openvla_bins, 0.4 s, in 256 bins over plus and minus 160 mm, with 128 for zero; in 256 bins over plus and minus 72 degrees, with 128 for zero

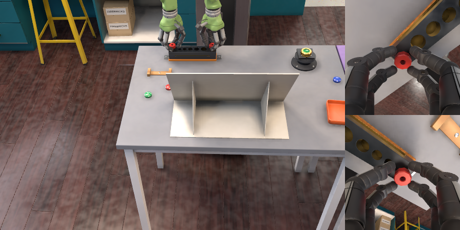R 0 -301 1747, 6 70 71, -83 43 -35, 19, tips 18 -18 146, 18 17 146, -18 16 146, -18 -17 146. L 170 -300 1728, 6 70 71, -63 -52 57, 19, tips 19 18 147, 18 -17 147, -18 -16 146, -18 16 147. Base. Camera 1961, -6 -70 -71

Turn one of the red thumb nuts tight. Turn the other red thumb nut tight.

128 128 128 124 73 72 45 128 130 129 128 126 128 128 126 128 128 129 128 128 129 128 123 73 72 46 128 126 128 128 129 128 128 131 128 128 126 128 128 128 128
